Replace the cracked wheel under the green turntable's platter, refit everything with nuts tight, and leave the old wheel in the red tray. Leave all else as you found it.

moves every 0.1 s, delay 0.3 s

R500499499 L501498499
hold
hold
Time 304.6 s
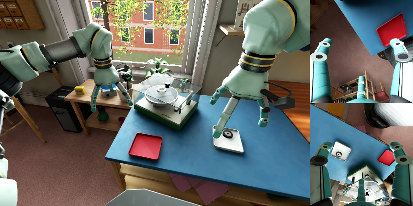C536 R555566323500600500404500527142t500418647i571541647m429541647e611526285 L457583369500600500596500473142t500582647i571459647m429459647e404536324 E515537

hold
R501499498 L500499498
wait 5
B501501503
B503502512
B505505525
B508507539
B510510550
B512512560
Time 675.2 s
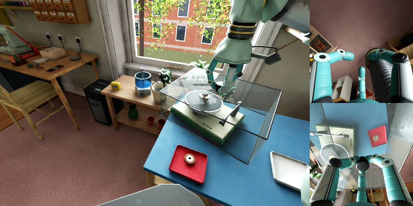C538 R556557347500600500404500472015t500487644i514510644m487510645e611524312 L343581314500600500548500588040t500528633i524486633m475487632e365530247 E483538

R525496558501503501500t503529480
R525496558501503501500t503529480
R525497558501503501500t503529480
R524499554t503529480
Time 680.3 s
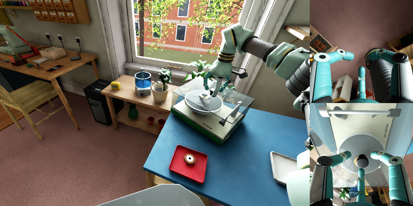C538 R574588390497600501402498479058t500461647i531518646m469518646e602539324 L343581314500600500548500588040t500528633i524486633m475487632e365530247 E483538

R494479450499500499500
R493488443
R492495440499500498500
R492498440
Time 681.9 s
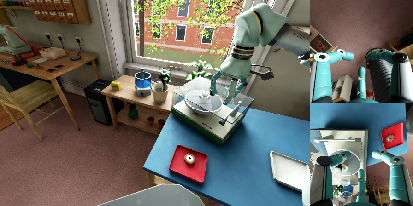C538 R569574358499600500402499479060t500462647i533519646m467519646e618535310 L343581314500600500548500588040t500528633i524486633m475487632e365530247 E483538

hold
hold
hold
hold
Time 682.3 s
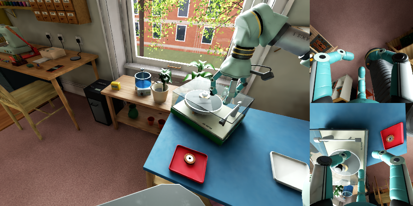C538 R569574358499600500402499479060t500462647i533519646m467519646e618535310 L343581314500600500548500588040t500528633i524486633m475487632e365530247 E483538

done
